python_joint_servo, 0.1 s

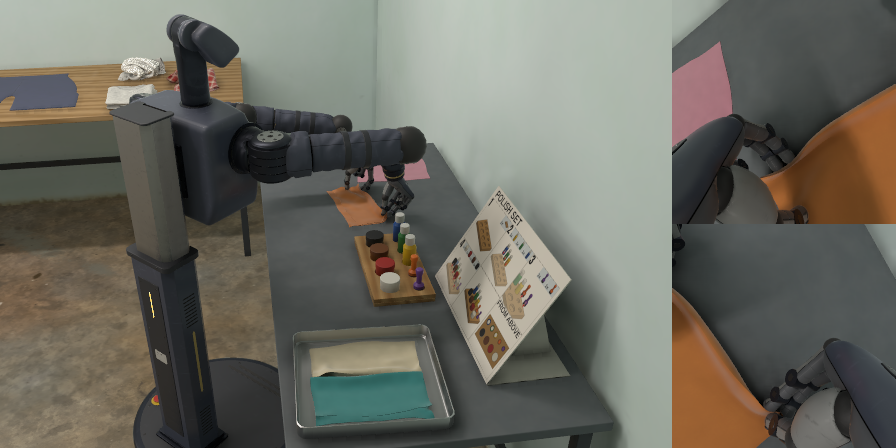R joints 91 43 -118 89 79 -53 68, 557 -230 23, -37 17 -91, 89 -22 -40, 0, tips 17 34 123, 25 46 124, 6 43 124, -10 43 56, -22 42 51. L joints 72 -1 -84 47 65 -62 18, 636 -49 22, -23 16 -96, -81 51 28, 42, tips 15 -18 124, 24 -76 125, 6 -75 126, -10 -40 66, -21 -39 60. Torso joints 669. Base. Camera -996 -1266 1070, 68 54 -50, 62 -79 -1
right.servo_j([1.590, 0.746, -2.062, 1.550, 1.382, -0.933, 1.192])
right.gripper.move(0.000)
right.move_thumb(0.017, 0.034, 0.123)
right.move_index(0.025, 0.046, 0.124)
right.move_middle(0.006, 0.043, 0.124)
right.move_ring(-0.010, 0.043, 0.056)
right.move_little(-0.022, 0.042, 0.051)
left.servo_j([1.252, -0.014, -1.467, 0.818, 1.141, -1.088, 0.309])
left.gripper.move(0.042)
left.move_thumb(0.015, -0.018, 0.124)
left.move_index(0.024, -0.076, 0.125)
left.move_middle(0.006, -0.075, 0.126)
left.move_ring(-0.010, -0.040, 0.066)
left.move_little(-0.021, -0.039, 0.060)
torso.move(0.669)
base.move(0.000, 0.000, 0.000)

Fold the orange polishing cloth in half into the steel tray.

right.move_thumb(0.017, 0.051, 0.117)
right.move_index(0.021, 0.038, 0.121)
right.move_middle(0.005, 0.038, 0.120)
right.move_little(-0.022, 0.041, 0.051)
left.servo_j([1.248, -0.003, -1.462, 0.829, 1.138, -1.071, 0.309])
left.gripper.move(0.036)
left.move_thumb(0.015, -0.022, 0.124)
left.move_index(0.024, -0.074, 0.125)
left.move_middle(0.006, -0.072, 0.125)
